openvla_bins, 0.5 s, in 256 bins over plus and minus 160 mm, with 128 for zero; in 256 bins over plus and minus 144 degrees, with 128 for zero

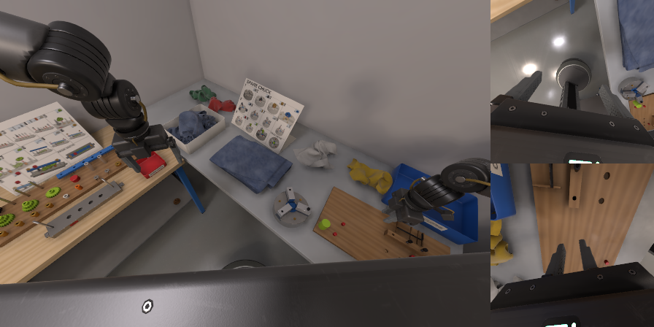R 552 204 636, 0 60 80, -33 75 -57, 27. L -259 0 489, 0 60 80, 96 -22 16, 110. Base. Camera 760, 0 -60 -80

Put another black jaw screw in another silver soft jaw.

190 172 114 128 117 113 63 128 128 128 128 128 128 255 128 128 128
